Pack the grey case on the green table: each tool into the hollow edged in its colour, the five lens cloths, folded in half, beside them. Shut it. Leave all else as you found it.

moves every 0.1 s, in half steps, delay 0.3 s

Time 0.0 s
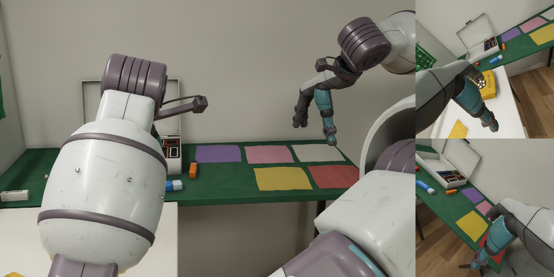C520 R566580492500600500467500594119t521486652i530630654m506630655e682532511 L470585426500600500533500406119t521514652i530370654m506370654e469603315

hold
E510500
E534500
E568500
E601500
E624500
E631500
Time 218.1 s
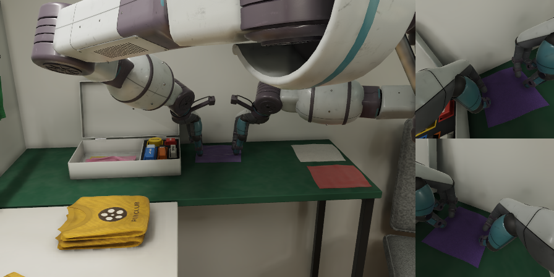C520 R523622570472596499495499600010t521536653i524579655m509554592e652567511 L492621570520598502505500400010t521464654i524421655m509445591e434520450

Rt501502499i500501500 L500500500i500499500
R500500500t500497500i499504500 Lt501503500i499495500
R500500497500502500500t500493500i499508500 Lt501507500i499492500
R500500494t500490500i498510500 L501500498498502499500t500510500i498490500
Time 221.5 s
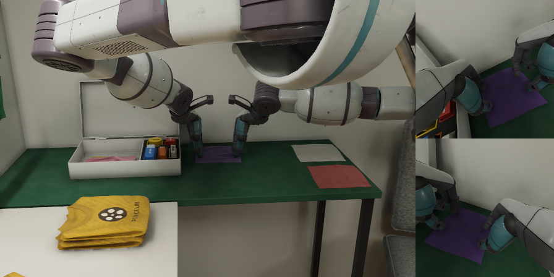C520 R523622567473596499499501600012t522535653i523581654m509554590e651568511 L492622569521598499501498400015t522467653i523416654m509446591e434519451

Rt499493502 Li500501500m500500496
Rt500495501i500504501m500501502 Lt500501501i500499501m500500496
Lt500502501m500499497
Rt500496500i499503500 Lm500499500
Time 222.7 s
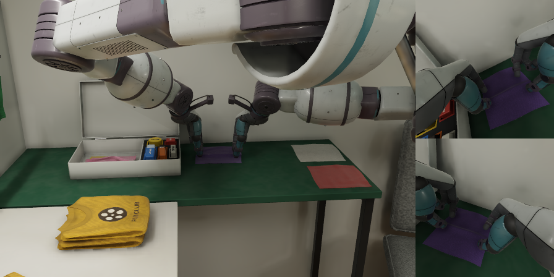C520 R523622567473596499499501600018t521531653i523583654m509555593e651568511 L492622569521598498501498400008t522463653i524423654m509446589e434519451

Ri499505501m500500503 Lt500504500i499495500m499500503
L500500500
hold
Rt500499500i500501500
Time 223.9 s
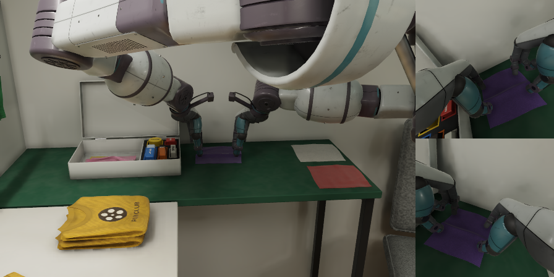C520 R523621567473596497498503600027t521525653i522591655m509554592e651567511 L492620568521598497502496400027t521475653i522409654m508446593e433517451

R500510500 L500510500
R500510500 L500508500
L500506500
hold
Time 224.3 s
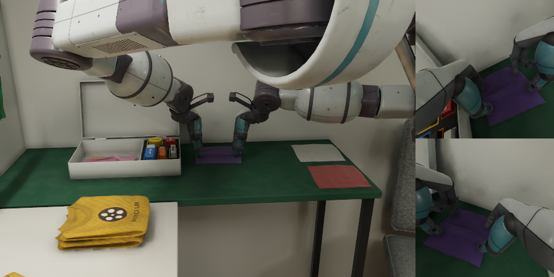C520 R523622567472596496498503600027t521525653i522591655m509554592e651568511 L492621567521598496501496400027t521475653i522410654m508446593e434518451

hold
R500504497t500502500i500499500 L500504497
R500504494t500506500i500496500 L500504494t500496501i500503501
R501504493i500495500 L500504494
R501504493t500505500 L500504494t500496500i500505500
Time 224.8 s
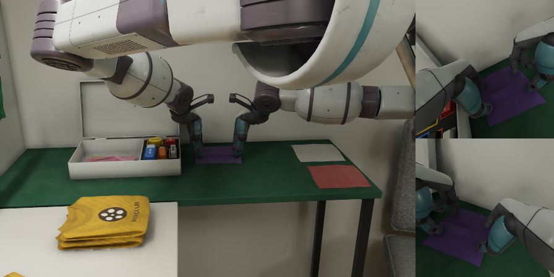C520 R523622567472596497498503600027t521525653i522591655m509554592e651568511 L492621567521598496501496400027t521475653i522409654m508446593e434518451

R501504493t500504500i501494500 L499504492t500495500i501508500
R499504492t500504500i501494500 L501504490t500495500i500504499e498494499
R499504492i501493500
R499504492t500503500i501493500 L501504493t500496500
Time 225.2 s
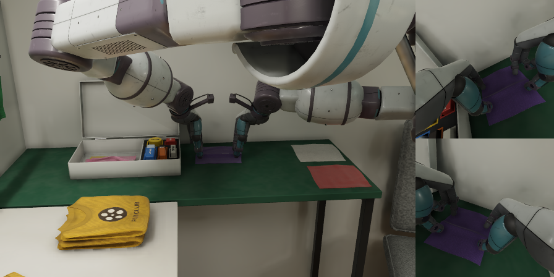C520 R523622566472596497498503600020t521531653i522589655m509554592e651568511 L492621567521598497502496400023t522471653i522410655m508446593e433518450

R499504492t500503500i501493500 L501504493t500496500
R501504490t500503500i501492499 L499504492t500496500i500501500
R499504489t500504500i501491499 L499504492t500496500i500501500
R499504492t500504500i501492499 Lt500496500i500501500
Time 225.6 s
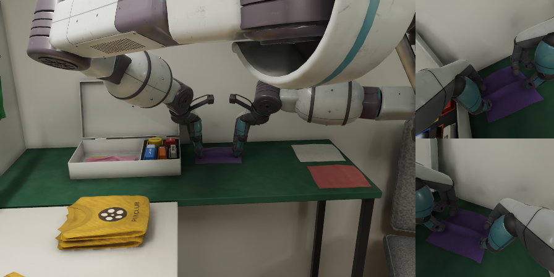C520 R523622565472596497498503600013t522536653i523584656m509554592e651568510 L492621565521598496502496400016t522465653i522411655m508446593e433517449

R498504493t499504500e502496504 L501504493t500496500
R499502492t499504500i500495500 L499504492t499496500
R499502492t500504500i500495500 L499504492t499496500
R499502492t500504500i500494500 L499504492t500496500i500502500
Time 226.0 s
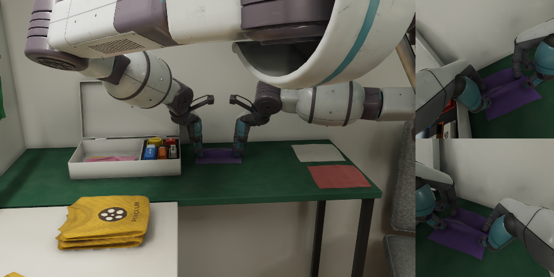C520 R523622563472596497498503600004t522540653i524576655m509554592e652568510 L492621564521598497502496400012t522460653i522410655m508446593e432518449

R501504493t500505500i501493500 L499504492t500496500
R501504493t500505500i501493500 L499504492t500496500
R499504492t500505500i501492499 L499504492t500496500
R499504492t500505500i501491498 L501504493t500496500
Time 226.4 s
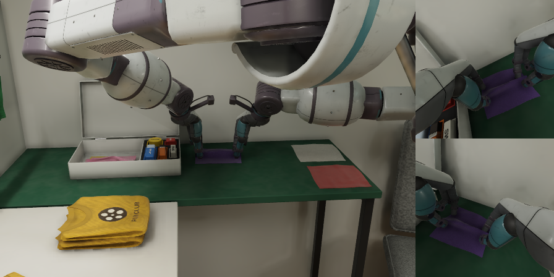C520 R523622562472596497498503600000t521545653i524571656m509554592e652568510 L492621563521598497501496400008t522455653i522409655m508446593e431518448

Rt500505500 Lt500496500
Rt500502499i501494498 Lt500496500
Rt501506498i502489497m500500498 Lt500496500
Rt501510496i503485495m500499496 Lt500496499
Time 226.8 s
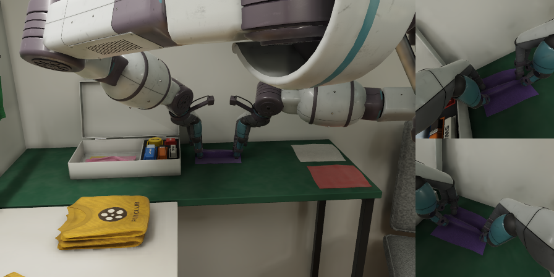C520 R523622561472596497498503600000t521549654i524568656m509554592e652568510 L492621562521598497502496400004t522451654i522409655m508446593e431518447

Lt500496499i501507499m500500499
Rm500500496 Lt500494497i501510498m501500496
Rm500500496 Lt500494497i501511498
Rm500500496 Lt500495498m500500496
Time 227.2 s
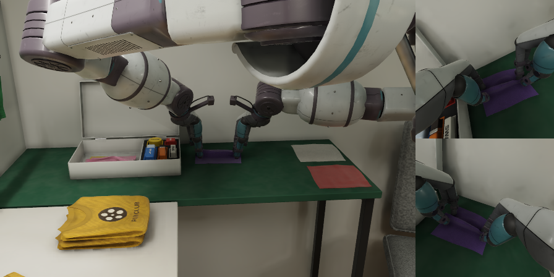C520 R524622561472596496498503600000t522548654i525568656m509553589e652568510 L492621562521598496502496400000t522446653i522410655m508446593e431518447

Rm500500496 Lm500500496
Rm500500496 Lm500500496
Rm500500496 Lm500500496
Rm500501497 Li500502500m500500496
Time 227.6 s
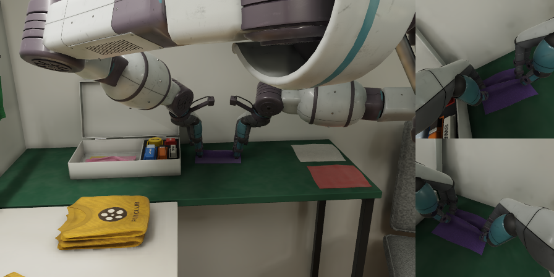C520 R524622561473596497498503600000t522548653i525568656m509554584e653568510 L492622562521598496502496400000t522440651i523420653m509446587e431518447

Rm500501498 L500500500t500498500m500500496
Rm500502498 Lm500500496
Lm500499497
Lt500498499i500503499
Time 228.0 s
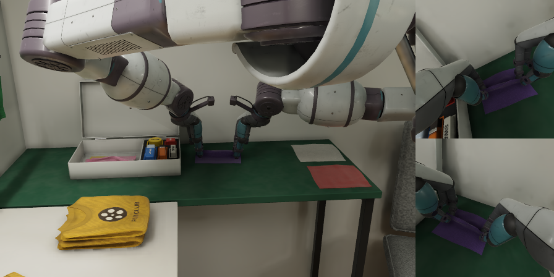C520 R524622561473596497498503600000t522548653i525568656m509554580e652568510 L492622562521598496501496400000t522440651i523420654m509446583e431518447

hold
Lt500498499m500499499
hold
hold
hold
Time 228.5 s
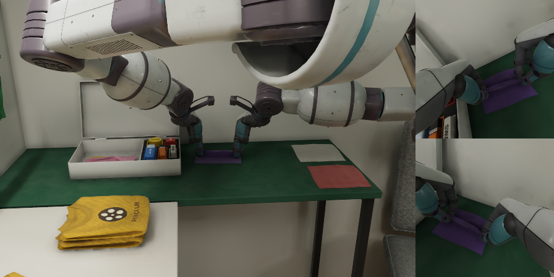C520 R524622561472596497498503600000t522548653i525568656m509556579e652568510 L492622562521598496501496400000t522440651i523420654m509444579e431518447

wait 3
R498498499 L500496500
R498492499 L500492500
R498484499 L500484500
R498476499t500508498i501489497 L498478499
R500474497500498500500t500506498i501491497m500499502 L498472499e493480496
R501474498m500499504 L498472496501498498500e491480495
R500474500501498498500t500506498m500499504 L500474494503498500500
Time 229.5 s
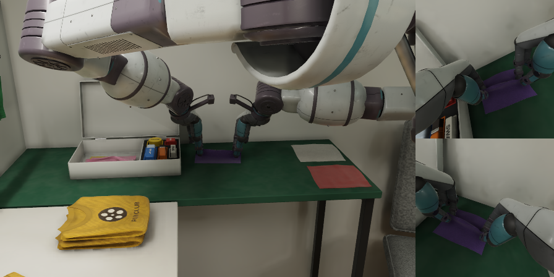C520 R523620560472596496498503600000t522548653i525568656m509556579e653568510 L492619561521598496501496400000t522440651i523420654m509444579e430516446

R498472499503496500500m500500503 L498474493
R497472497504496498500m500500502 L498472496504500501500
R498472499504496498500 L500472494506500500500
R497472500504496498500m500500501e502486510 L499474492
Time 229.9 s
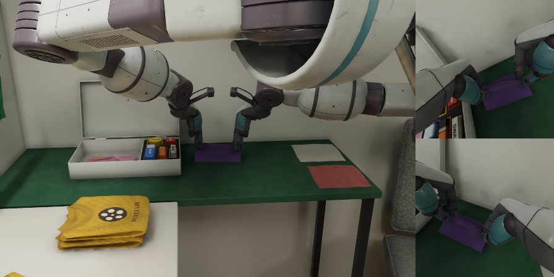C520 R523614560473596497496502600000t522548653i525568656m509555583e653566512 L492613561521598498502497400000t522440651i523420654m509444579e428513445

R498474499506496500500e505484509 L498474490504500498500
R498474499504496501500m500500501 L499474492506500500500
R497474497503496500500 L499476492504498501500
R497472500504494498500 L498474493504498501500
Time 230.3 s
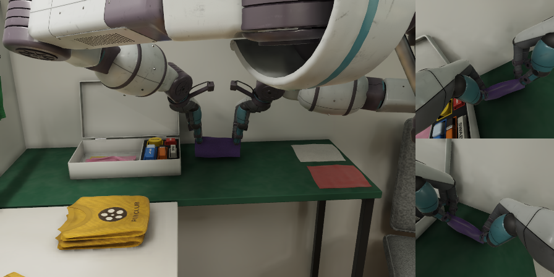C520 R523608560474596499494499600000t522548653i525568656m509555584e653563513 L492608559521598501503500400000t522440651i523420654m509444579e425511441

R496476499 L500476494
R498484499503496500500 L500484494503500500500
R498488499 L500488497503500500500
R500494500 L498494499
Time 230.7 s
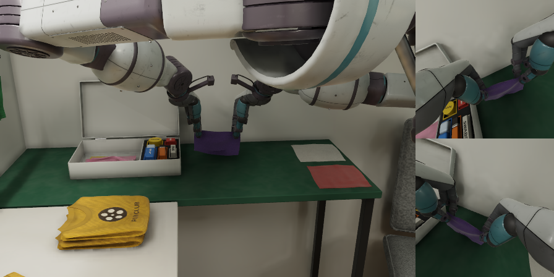C520 R522603560474597501490496599000t522548653i525568656m509555585e654561515 L492602558520598504504504400000t522440651i523420654m509444579e423510438

R500496500
hold
hold
R493494499503500500500 L494494498503500500500e495490496
